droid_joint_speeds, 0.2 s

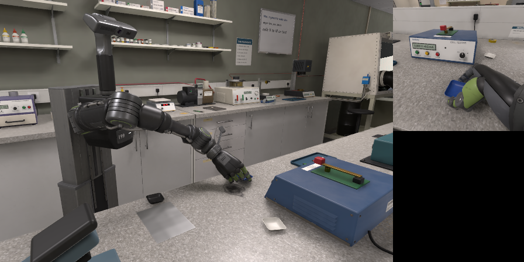R joints 108 22 55 92 47 53 -26, 627 15 24, 44 48 -76, 72 -70 -3, 32, tips 17 18 113, 17 81 113, 6 50 66, -12 47 59, -26 45 54. Torso joints 770. Camera 736 -793 406, -33 91 -26, 94 35 0

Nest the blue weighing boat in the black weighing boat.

[0.28, 0.11, 0.07, 0.34, 0.23, 0.46, 0.15, 0.80, 0.000, 0.000, 0.000, 0.000, 0.000, 0.000, 0.000, 0.000, 0.000, 0.000, 0.000, 0.000, 0.000, 0.000, 0.000, 0.000]
